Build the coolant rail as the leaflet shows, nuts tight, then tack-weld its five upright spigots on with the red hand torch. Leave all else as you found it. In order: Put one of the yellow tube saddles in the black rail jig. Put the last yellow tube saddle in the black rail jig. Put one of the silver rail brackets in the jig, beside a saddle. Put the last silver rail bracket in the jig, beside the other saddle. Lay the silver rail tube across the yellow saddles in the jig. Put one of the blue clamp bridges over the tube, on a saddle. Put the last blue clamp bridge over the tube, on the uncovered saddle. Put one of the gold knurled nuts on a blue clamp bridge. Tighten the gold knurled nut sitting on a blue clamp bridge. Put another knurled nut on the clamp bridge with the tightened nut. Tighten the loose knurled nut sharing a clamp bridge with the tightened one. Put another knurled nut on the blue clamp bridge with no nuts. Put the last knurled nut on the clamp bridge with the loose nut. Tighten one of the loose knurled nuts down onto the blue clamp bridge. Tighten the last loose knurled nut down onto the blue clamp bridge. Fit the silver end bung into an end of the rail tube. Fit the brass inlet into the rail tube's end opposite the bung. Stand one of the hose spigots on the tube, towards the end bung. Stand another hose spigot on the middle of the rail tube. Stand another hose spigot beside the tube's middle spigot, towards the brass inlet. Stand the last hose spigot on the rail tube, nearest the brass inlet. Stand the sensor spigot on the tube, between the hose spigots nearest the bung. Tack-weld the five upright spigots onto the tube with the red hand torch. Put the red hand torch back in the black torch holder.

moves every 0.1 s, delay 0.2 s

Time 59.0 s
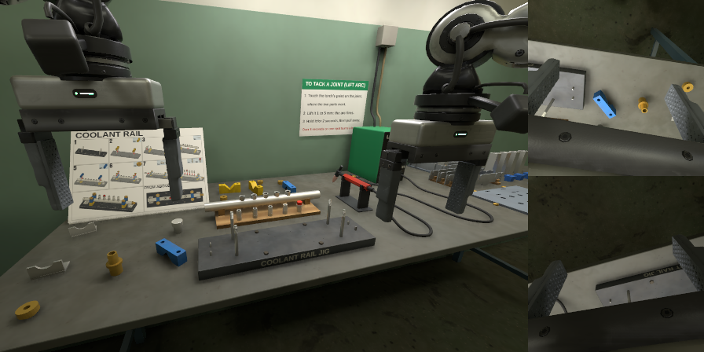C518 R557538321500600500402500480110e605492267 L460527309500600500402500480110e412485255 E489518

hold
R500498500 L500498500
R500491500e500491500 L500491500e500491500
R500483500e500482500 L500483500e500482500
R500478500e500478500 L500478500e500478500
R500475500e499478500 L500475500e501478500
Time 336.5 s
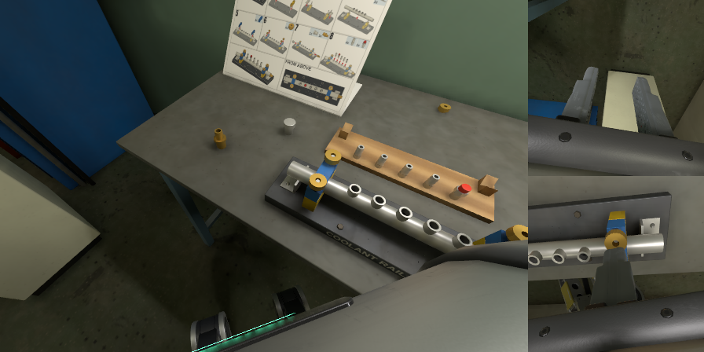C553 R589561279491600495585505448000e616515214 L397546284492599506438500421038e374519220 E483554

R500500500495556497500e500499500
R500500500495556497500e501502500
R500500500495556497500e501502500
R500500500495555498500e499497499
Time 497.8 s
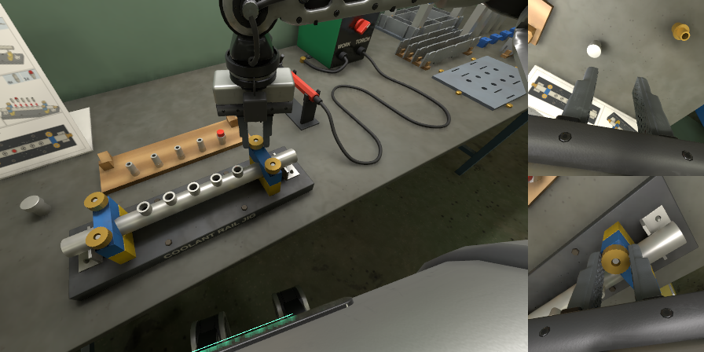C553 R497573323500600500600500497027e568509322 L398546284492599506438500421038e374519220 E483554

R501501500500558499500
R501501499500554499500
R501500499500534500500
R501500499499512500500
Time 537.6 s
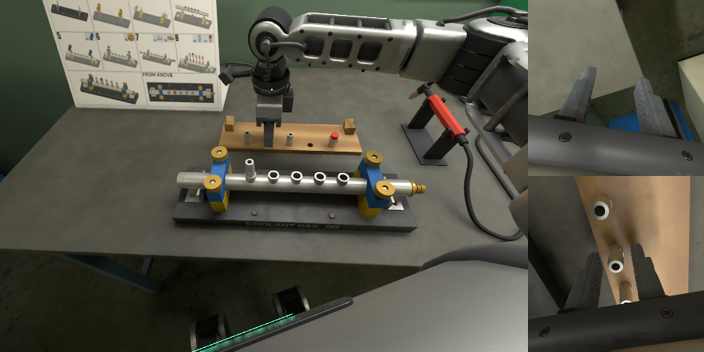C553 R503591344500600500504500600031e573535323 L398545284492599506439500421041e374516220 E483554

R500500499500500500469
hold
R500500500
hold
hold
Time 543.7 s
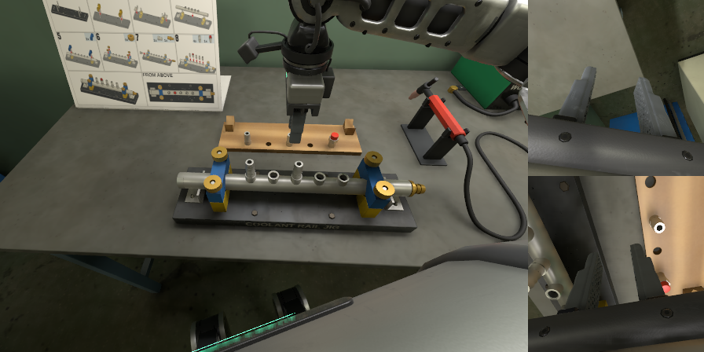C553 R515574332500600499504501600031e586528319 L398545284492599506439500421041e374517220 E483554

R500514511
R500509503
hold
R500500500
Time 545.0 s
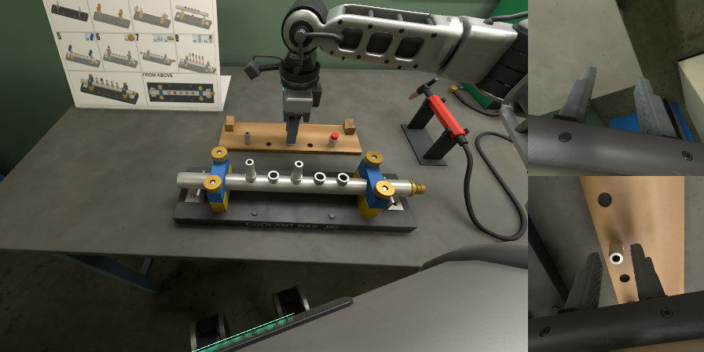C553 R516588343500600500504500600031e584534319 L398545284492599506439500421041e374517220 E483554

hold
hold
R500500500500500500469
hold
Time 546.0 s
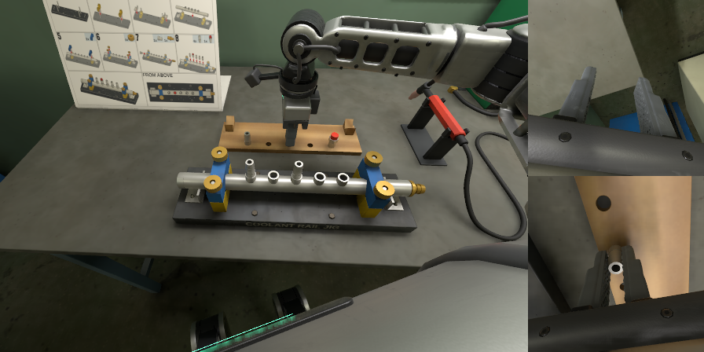C553 R516591343500600500504500600014e584535319 L398545284492599506439500421041e374517220 E483554

R503474490
R506470479
R509470465
R512472455
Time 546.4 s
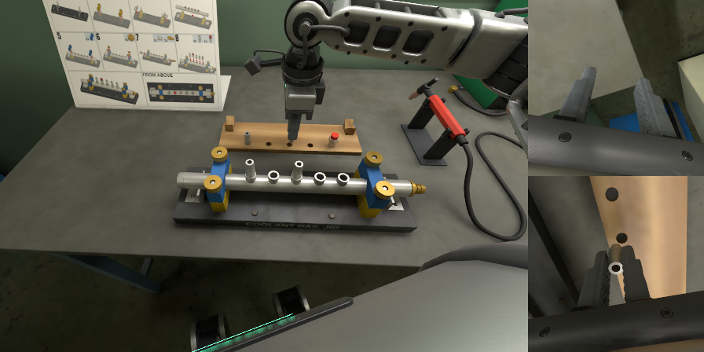C553 R517582340500600500504500600014e585532319 L398545284492599506439500421041e374517219 E483554

R513473451
R513474451
R512477456e511487492
R510482462e507488494
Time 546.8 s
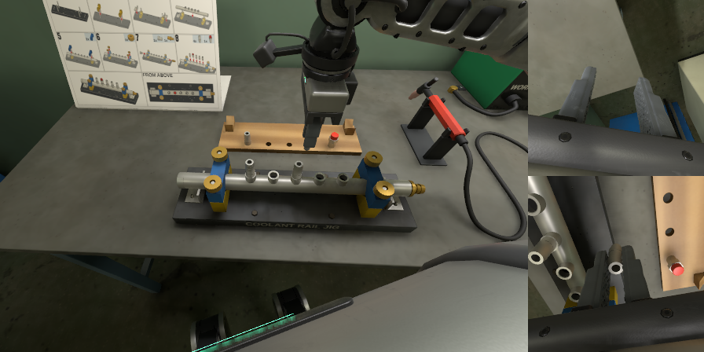C553 R522569321499600501503499600014e592527315 L398545284492599506439500421041e374517220 E483554

R507494475e504495496
R504505487e504500497
R501506495
R500502499
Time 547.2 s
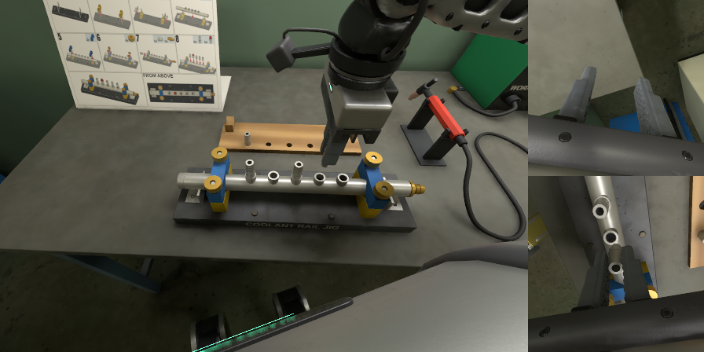C553 R526564307500600500503500600014e596523312 L398546284492599506439500421041e374516220 E483554

hold
hold
R499500500
R498502500
R498504500
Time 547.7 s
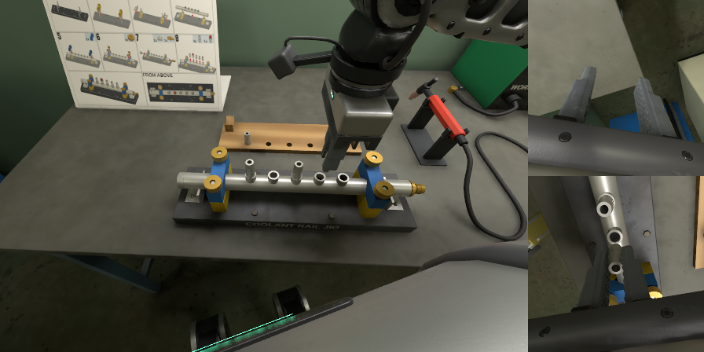C553 R526565306500600500504500600014e597523312 L398545284492599506439500421041e374517220 E483554

R498505500
R498505500
R498505500
R498505500
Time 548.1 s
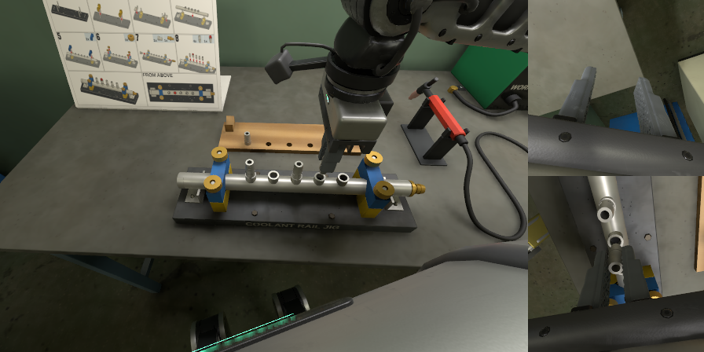C553 R525567306500600500504500600014e596524312 L398545284492599506439500421041e374517220 E483554

R499505500
R499505500
R500505500
R500505500
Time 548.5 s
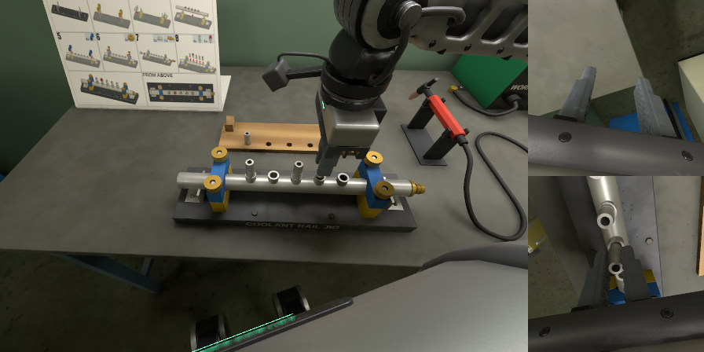C553 R525570306500600500504500600014e596525313 L398545284492599506439500421041e374517220 E483554

R500505500
R499506500
R499505500
R499505500
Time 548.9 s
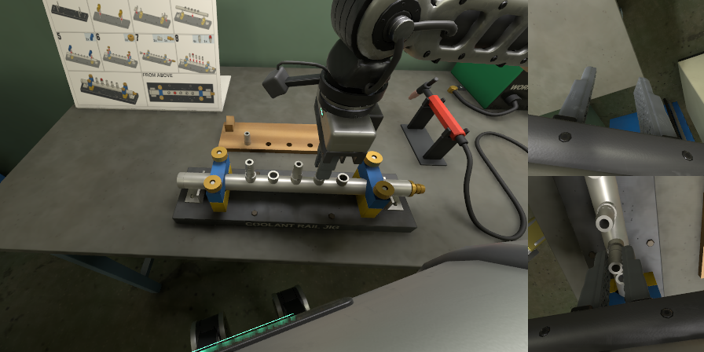C553 R525572306500600500504500600014e596526313 L398545284492599506439500421041e374517220 E483554

hold
R500500500
hold
R499500500
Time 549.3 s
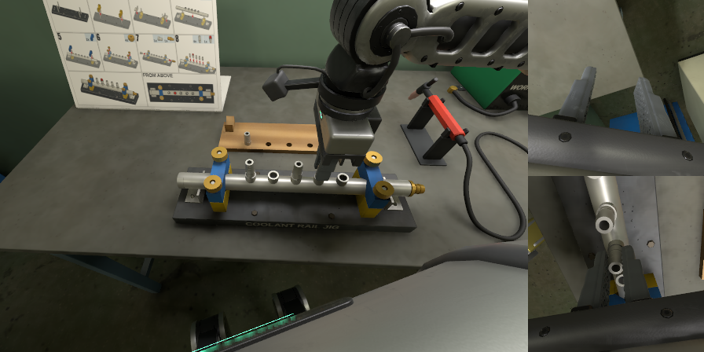C553 R525572306500600500504500600014e596527313 L398545284492599506439500421041e374517220 E483554

hold
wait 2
R499500500500500500512
hold
hold
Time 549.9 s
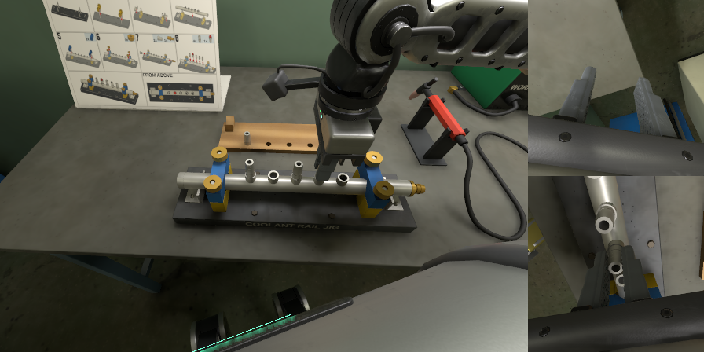C553 R525572306500600500504500600014e596527313 L398545284492599506439500421041e374517220 E483554

hold
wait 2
R500491500500501500505
R498482503
R489480513
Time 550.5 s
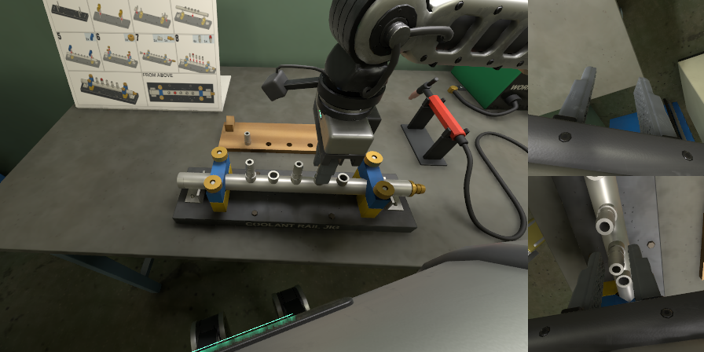C553 R525572306500600500504500600026e596527313 L398545284492599506439500421041e374516220 E483554

R478483525
R468490536
R463497542
R461501545
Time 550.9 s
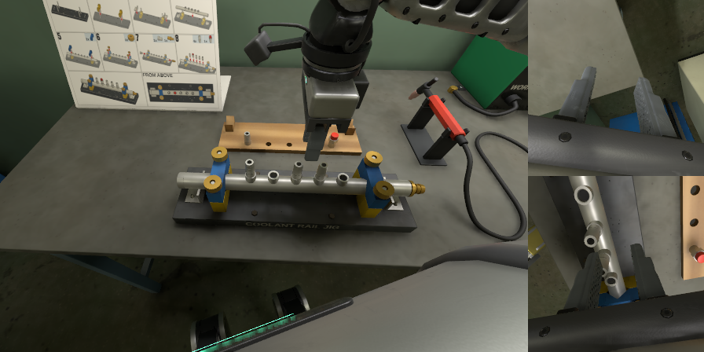C553 R518564314500600500504500600031e590524316 L398545284492599506439500421041e374517220 E483554

R460502545
R461509544e459500511
R465518540e462504508
R475529528e476511504
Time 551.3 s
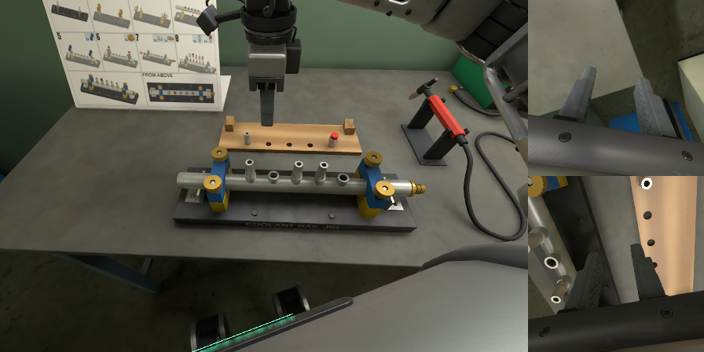C553 R500564333501600499504501600031e572524324 L398545284492599506439499421041e374517220 E483554

R486537516e487516502
R494532507
R498523502
R500512500
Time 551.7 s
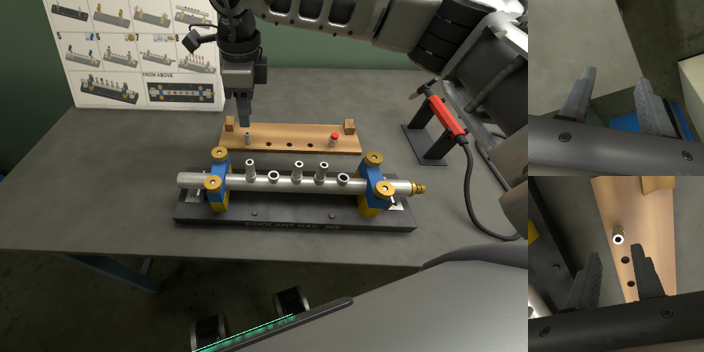C553 R491577344501600499504501600031e560527326 L398545284492599506439500421041e374516219 E483554

R501504500
hold
hold
R500505501
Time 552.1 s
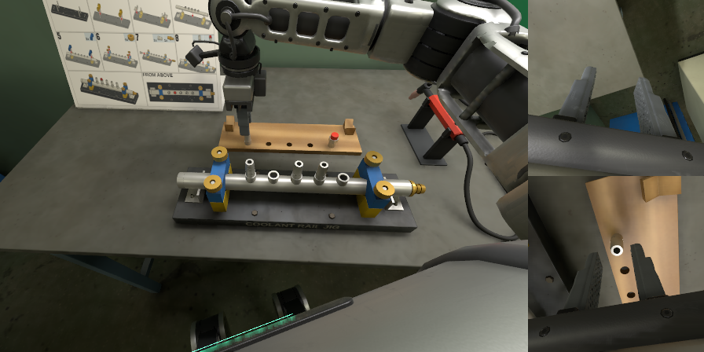C553 R491581344500600500504500600031e560530326 L398545284492599506439500421041e374516220 E483554

R501510501500499500500
R501515501
R501518500
R501516500
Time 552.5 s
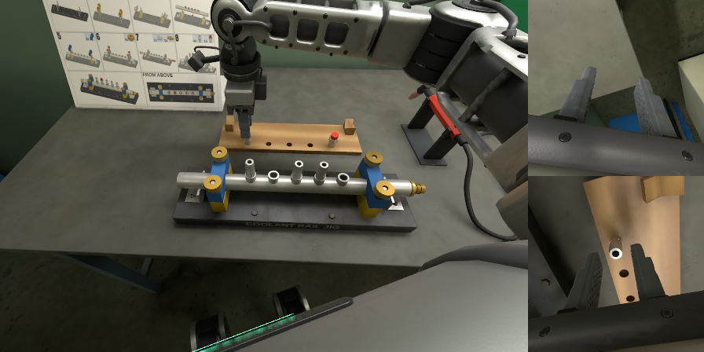C553 R491584344500600500504500600031e560531326 L398545284492599506439500421041e374516220 E483554

R500511500
R500506500
hold
R500500500
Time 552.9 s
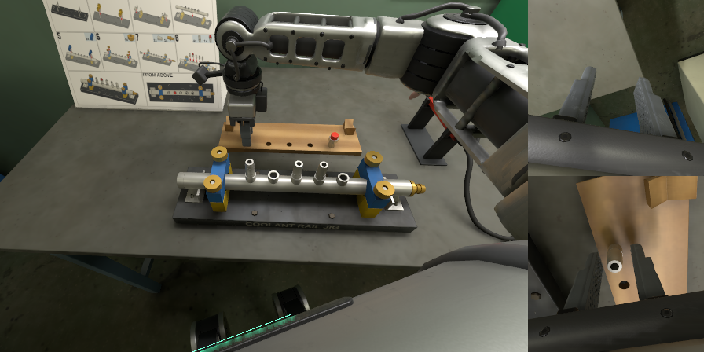C553 R491591344500600500504500600031e560534326 L398545284492599506439500421041e374516220 E483554

R500500500500500500469
hold
hold
hold
hold
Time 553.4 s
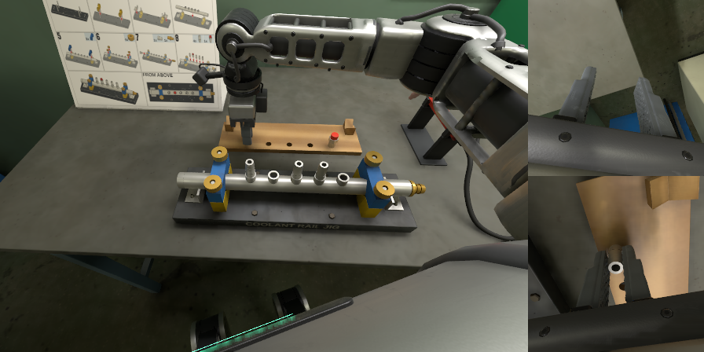C553 R491591344500600500504500600015e560535325 L398545284492599506439500421041e374516220 E483554

hold
R500493500
R500484499
R502474496500499500500
R505467490500497500500
R509463480500494500500
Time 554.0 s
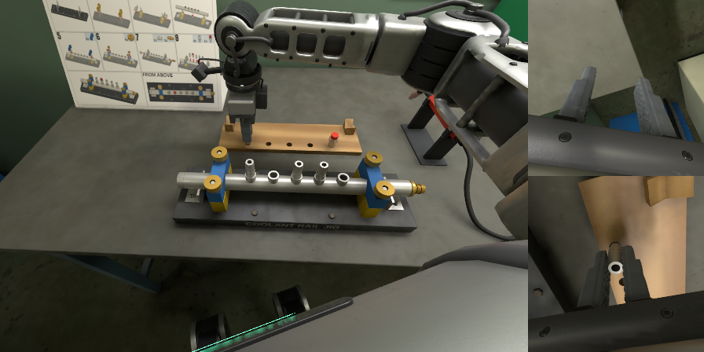C553 R491587344500600500504500600014e561533326 L398545284492599506439500421041e374516220 E483554

R512463473500492500500
R513467473499492500500
R511472477499493500500
R508479483499495499500
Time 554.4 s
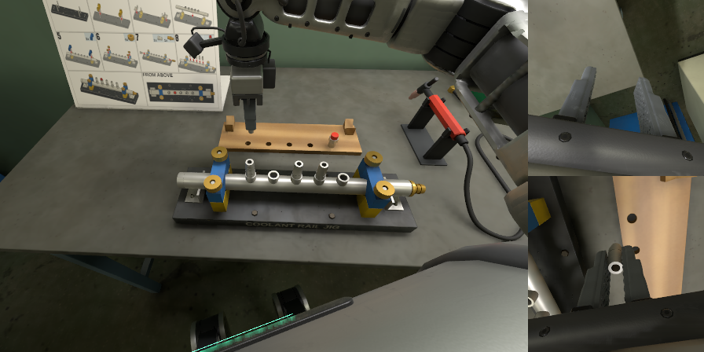C553 R495572336500600501495499600014e566526325 L398545284492599506439500421041e374516220 E483554

R505487489499496499500
R502494495
hold
R500500500
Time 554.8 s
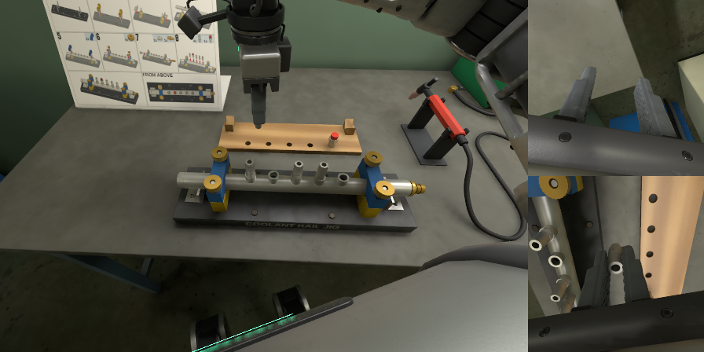C553 R499562329500600500487500599014e569522324 L398545284492599506439500421041e374516220 E483554

hold
B500500499
R500500500 B500500491
B500500475
R501500500 L501500501 B500500459
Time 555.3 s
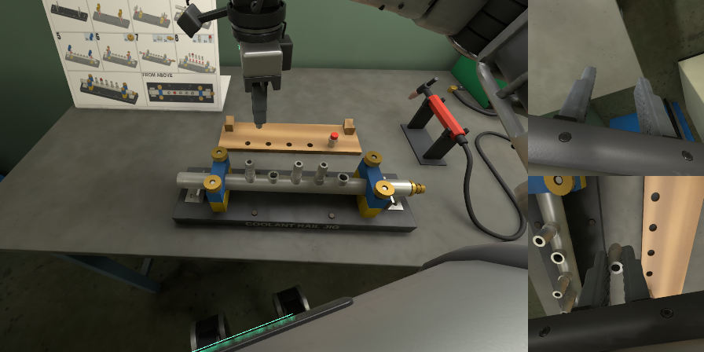C553 R499562328500600499486501599014e569522324 L398545284492599506439500421041e374516220 E483554

B500500446
R501500500 B500500438
B500500436
B500500439
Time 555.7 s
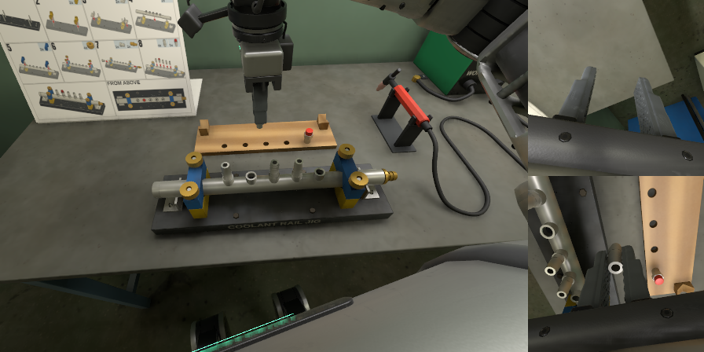C553 R499562328500600499486501599014e567522326 L398545284492599506439500421041e374516217 E483554

L500500500 B500500447
B500500459
B500500475
R499500500
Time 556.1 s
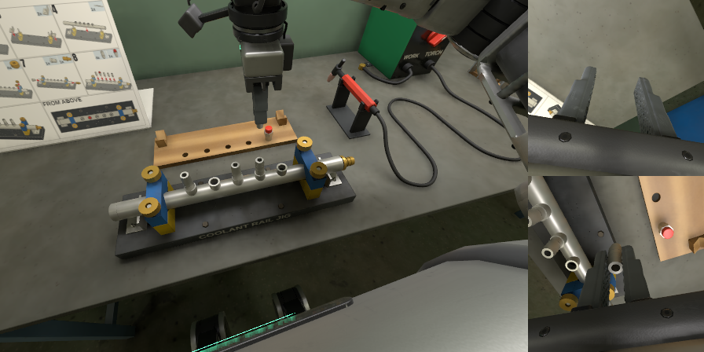C553 R499562328500600499486501599014e568522325 L398545284492599506439499421041e374516218 E483554

L499500499
hold
hold
hold
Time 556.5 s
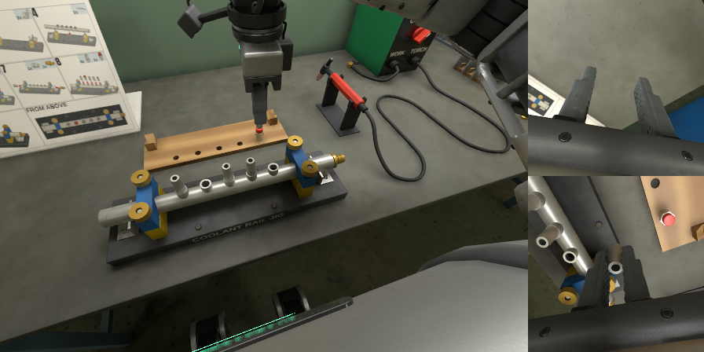C553 R499562328500600499486501599014e569522324 L398545284492599506439499421041e374516220 E483554

R503500494500498500500
R506500487500496500500
R509500479500494500500
R512500473500492500500
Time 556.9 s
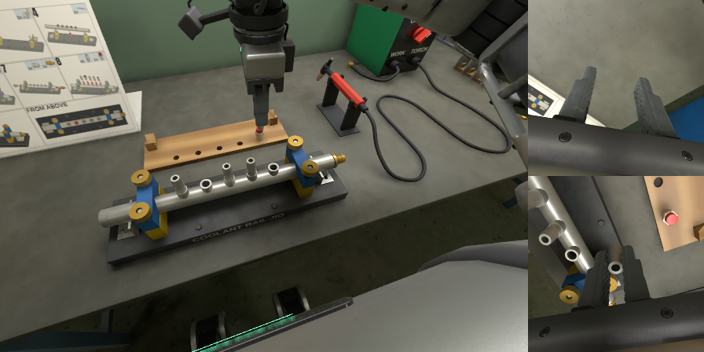C553 R500562326500600499484501599014e570522324 L398545284492599506439500421041e374516220 E483554

R513501471500492500500
R512503473500492500500
R508508483499495500500
R503510492499498500500
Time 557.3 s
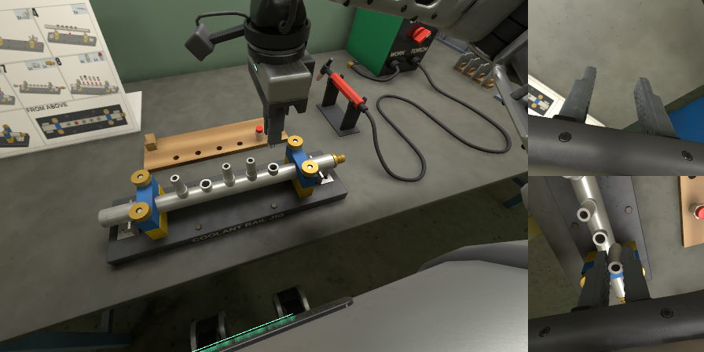C553 R505562315500600500473500596014e574523323 L398545284492599506439500421041e374516220 E483554

R501507498
R500502500
R500500500
hold
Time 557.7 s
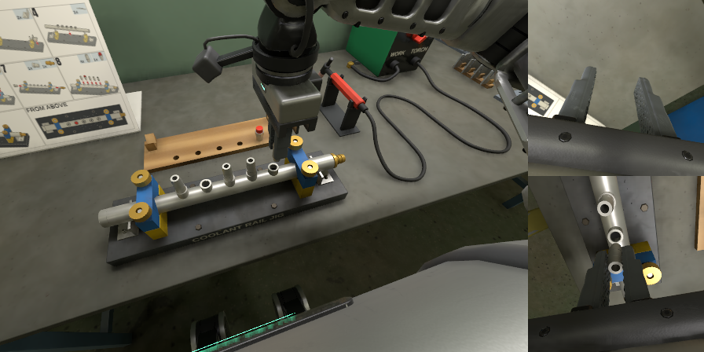C553 R506566311500600500470500595014e576524322 L398545284492599506439500421041e374516220 E483554

hold
R499502500
R498504500
R498505500
R498505499
R498505499
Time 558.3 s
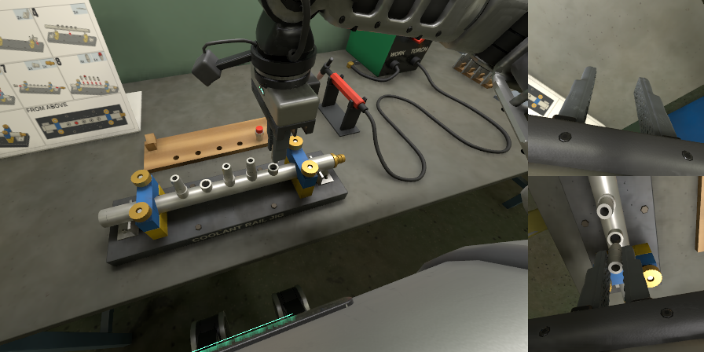C553 R506567311500600500470500595014e576525323 L398545284492599506439500421041e374516220 E483554

R498505500
R498505500
R499505500
R500505500
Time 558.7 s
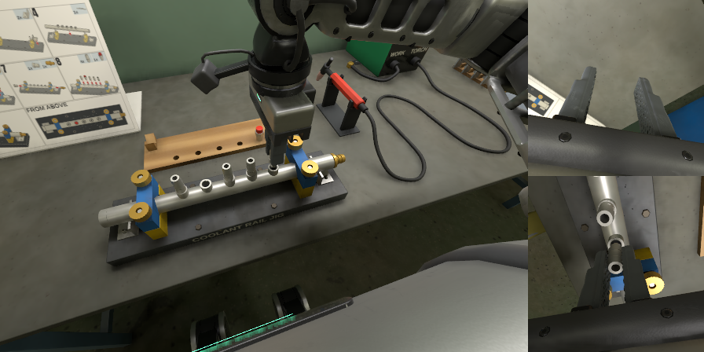C553 R505569311500600500470500595014e575526323 L398545284492599506439500421041e374516220 E483554

R501505500
R500506500
R500506500
R500505500
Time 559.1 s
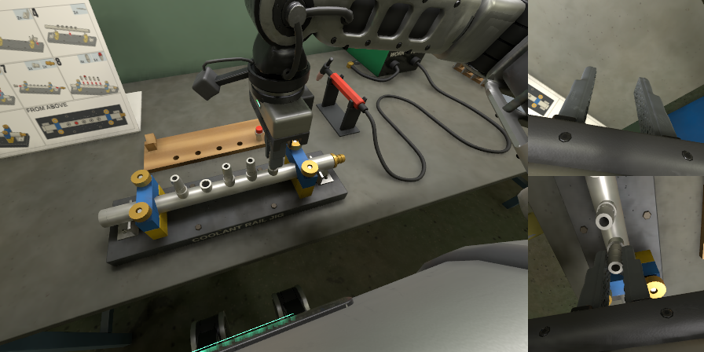C553 R505571311500600500470500595014e575527323 L398545284492599506439500421041e374516220 E483554

R500504500
R500505500
R500500500
hold
hold
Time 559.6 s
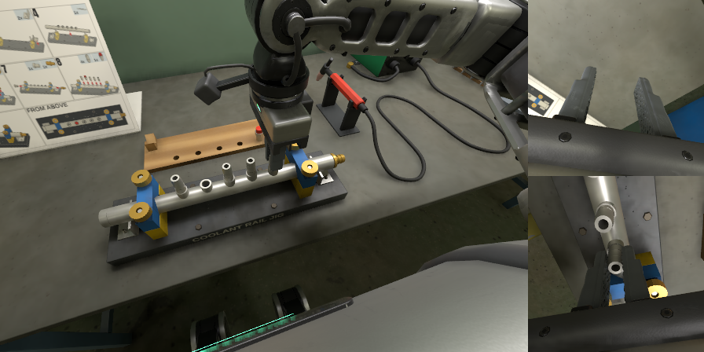C553 R505573311500600500470500595014e575528323 L398545284492599506439500421041e374517220 E483554

hold
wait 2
R500500500500500500512
R499500500
hold
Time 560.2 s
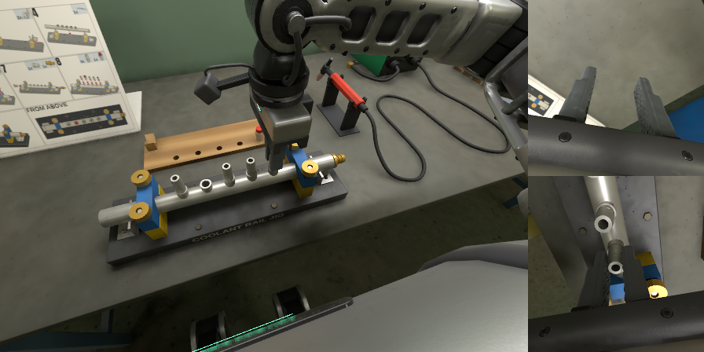C553 R505572311500600500470500595014e575528323 L398545284492599506439500421041e374516220 E483554

hold
R500493500
R500486502
R498484511
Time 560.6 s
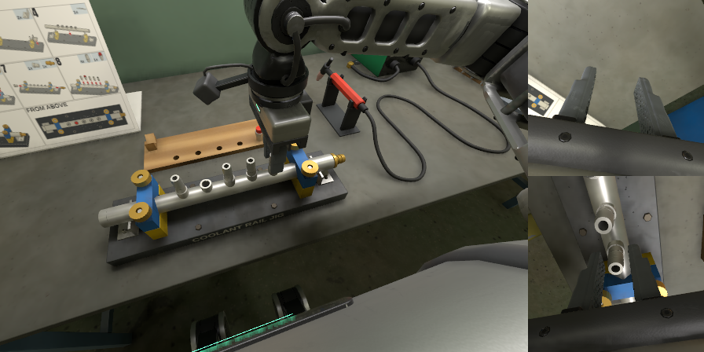C553 R505572311500600500470500595026e575528323 L398545284492599506439500421041e374516220 E483554

R496489522
R493501535
R491513548501500500507
R491520550
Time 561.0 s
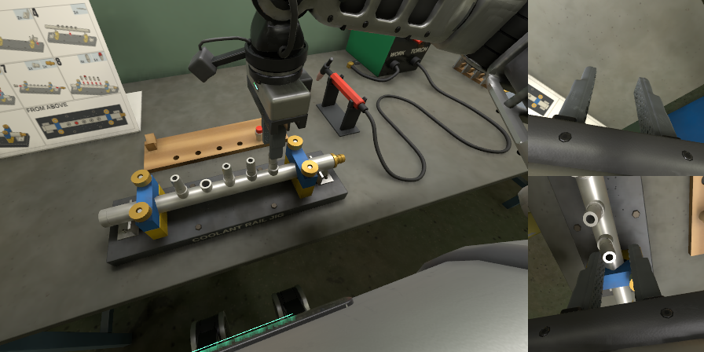C553 R504567315500600499469501595028e574526323 L398545284492599506439500421041e374516220 E483554

R491519548
R491517543
R493516536
R496516522
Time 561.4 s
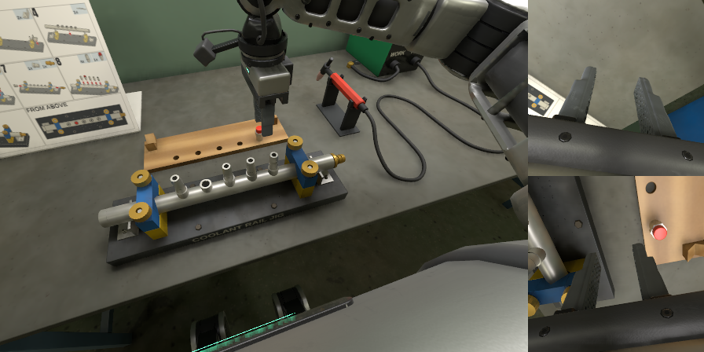C553 R500573337500600499469501595035e570529324 L398545284492599506439500421041e374516220 E483554

R498514510
R499508503
R500503501501500500500
hold
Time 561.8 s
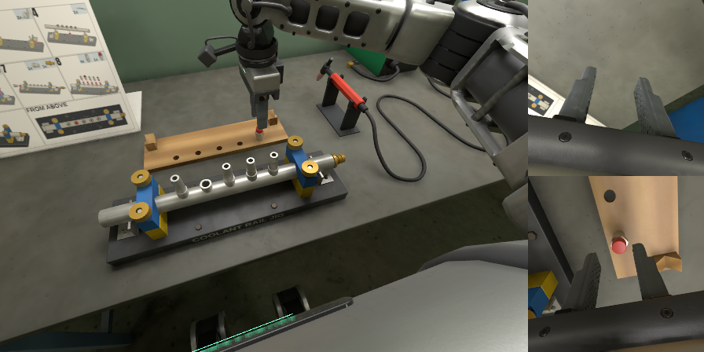C553 R498580347500600499469501595035e566531325 L398545284492599506439500421041e374516220 E483554

hold
R500505500
R500512501
R501517501
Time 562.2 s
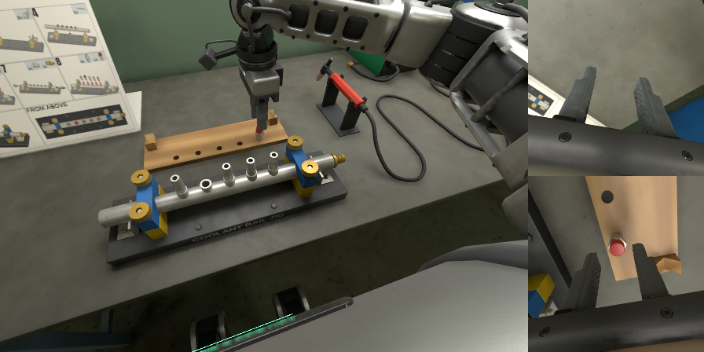C553 R498580347500600500469500595035e566532325 L398545284492599506439500421041e374516220 E483554

R501519501
R500517501
R500512500
R500507499
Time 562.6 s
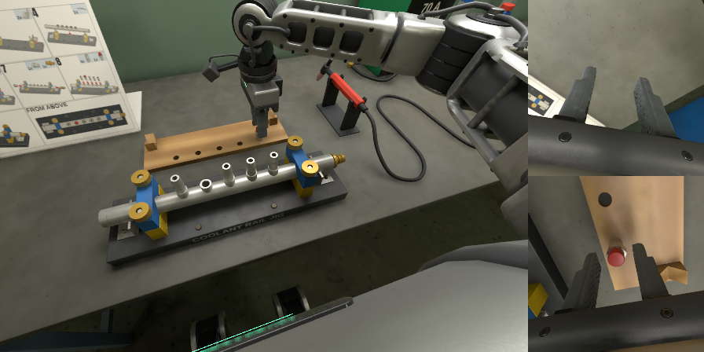C553 R498586348500600500469500595035e566535325 L398545284492599506439500421041e374516220 E483554

hold
hold
R500499500500500500465
hold
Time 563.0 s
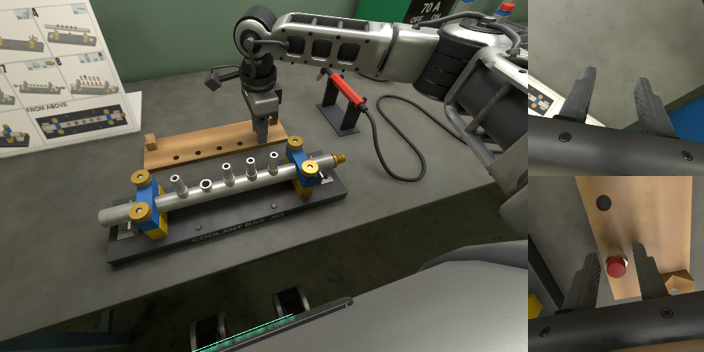C553 R498591348500600500469500595035e566537325 L398545284492599506439500421041e374516220 E483554

hold
hold
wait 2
R500491500
R500481500
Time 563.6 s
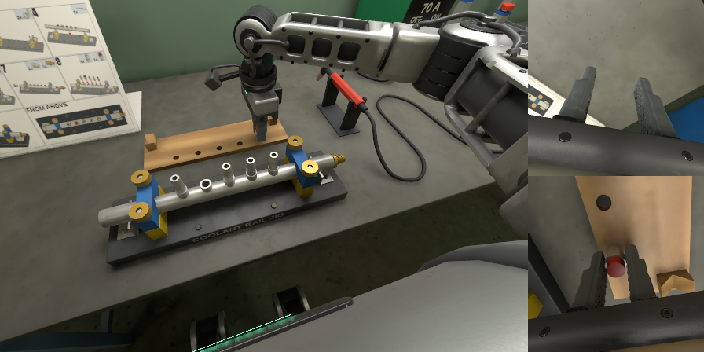C553 R498591348500600500469500595021e566536325 L398545284492599506439500421041e374516220 E483554

R500467500
R499456498
R495449492
R491448483
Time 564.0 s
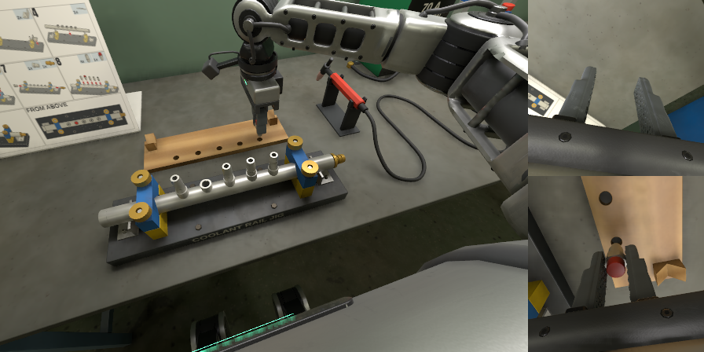C553 R498582348500600500469500595021e566533325 L398545284492599506439500421041e374516220 E483554

R486456470500500500500e493467499
R482467459e491468498
R478480452
R476492448
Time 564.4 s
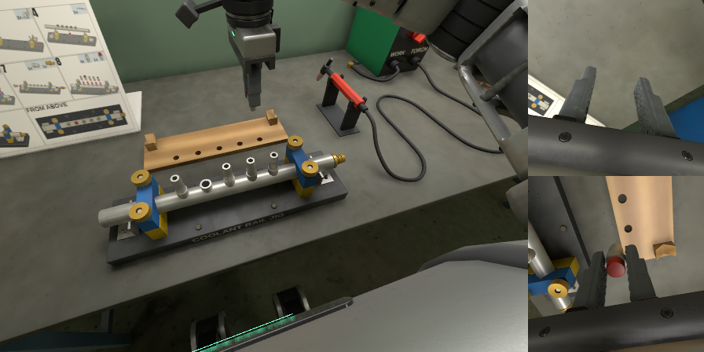C553 R494561340500600500469500595021e563521325 L398545284492599506439499421041e374516220 E483554

R476498446
R476501448
R480511457
R485521468
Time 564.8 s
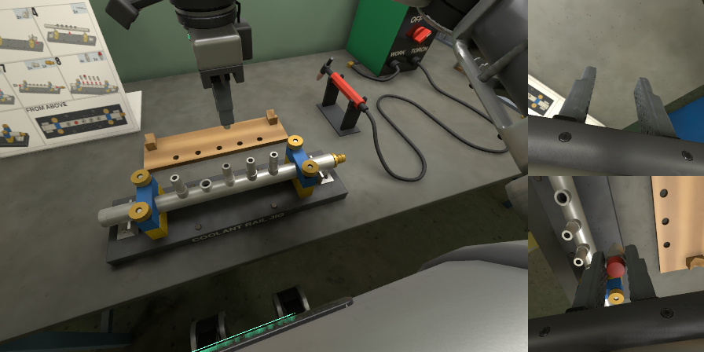C553 R484555317500600500469500595021e554515325 L398545284492599506439500421041e374516220 E483554

R492523482
R497519493
R500510499
hold
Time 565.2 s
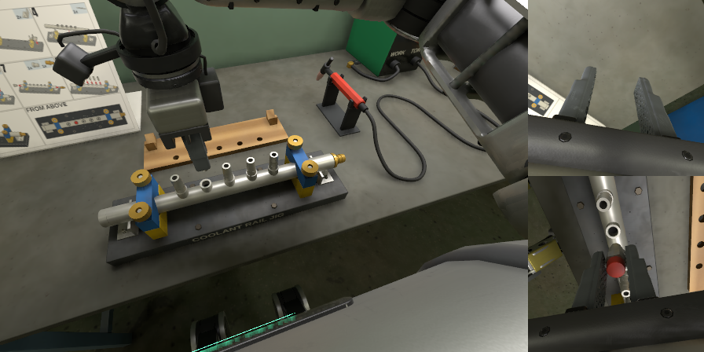C553 R478562303500600500469500595021e545517325 L398545284492599506439500421041e374516220 E483554

hold
R500500500
R500501500
R499502500
R498504500
